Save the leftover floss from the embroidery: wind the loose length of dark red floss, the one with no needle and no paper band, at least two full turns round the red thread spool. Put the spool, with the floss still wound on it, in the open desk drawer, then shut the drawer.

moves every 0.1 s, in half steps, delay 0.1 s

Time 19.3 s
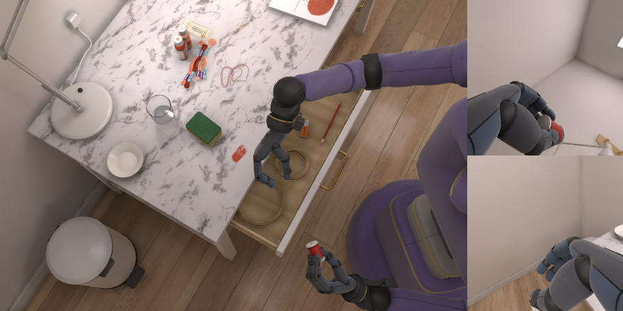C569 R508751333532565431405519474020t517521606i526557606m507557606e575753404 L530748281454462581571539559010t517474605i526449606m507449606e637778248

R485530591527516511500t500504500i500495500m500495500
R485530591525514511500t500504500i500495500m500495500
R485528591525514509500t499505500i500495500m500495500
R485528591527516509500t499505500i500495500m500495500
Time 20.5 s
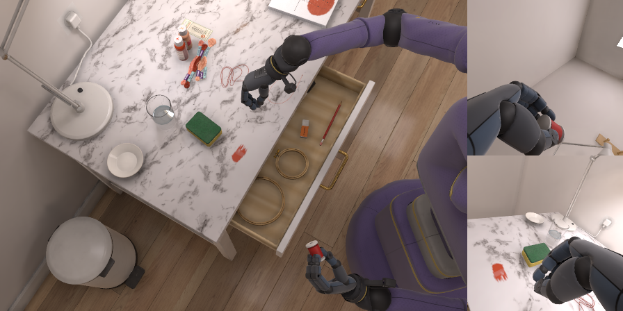C569 R496772394495597476401499514000t517535605i526543606m507543606e591745428 L530748281454462581571539559010t517474605i526449606m507449606e637778248

R483530589527516511500t501507498i500496498m500498499
R482530586527516511500t500501500i500499500m500501500
R480532584527516511500
R473534573521512509500t500501499i500499499
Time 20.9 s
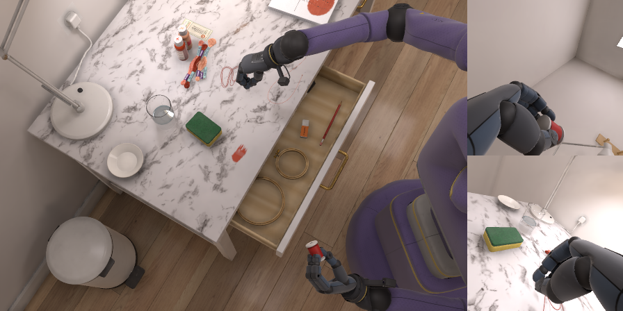C569 R491780414486599497404487523000t517535605i526543606m507543606e593745429 L530748281454462581571539559010t516474605i526449606m507449606e637778248

R465536554511506505500t500502499
R461530538m500499500 Lt498487496i500510496
R467524526m500499500 Lt498486496
R472518517 Li500510495m500505498
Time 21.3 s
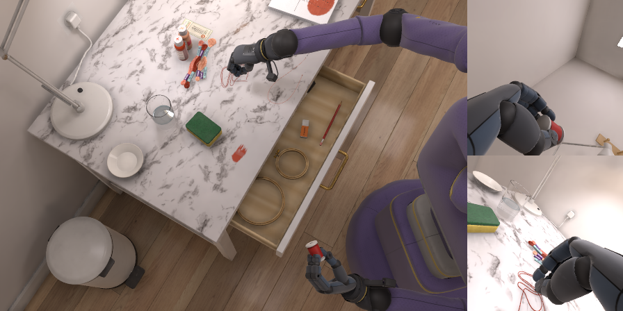C569 R484788425483599504405483526000t517535605i526544606m507544606e587746425 L530748281454463581571539559010t516474605i526449606m507449606e637778248

R478514512 Li500511495
R487508509 Lt498485495
hold
Ri500498499
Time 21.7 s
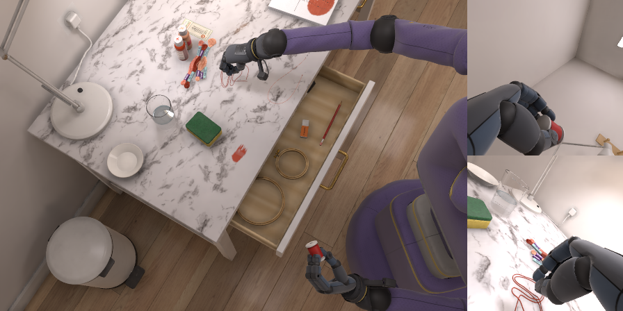C569 R480791428483598504405483526000t517535605i526544606m507544606e584746422 L530748281454463581571539559010t516474605i526449606m507449606e637778248

Lt499484495
Li500512495m500506498
R502496498
Lt499483494i500512494
